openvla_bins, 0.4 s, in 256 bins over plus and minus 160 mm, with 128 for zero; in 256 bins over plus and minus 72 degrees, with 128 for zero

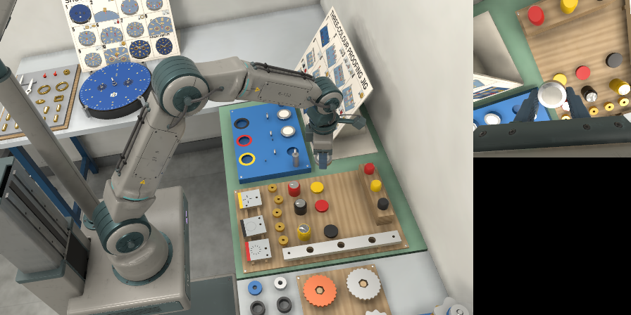R 236 -1 1171, 15 64 75, -15 77 -63, 45. Base. Camera 1037, -14 -64 -75

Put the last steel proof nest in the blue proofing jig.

89 79 161 130 135 136 82 128 128 128
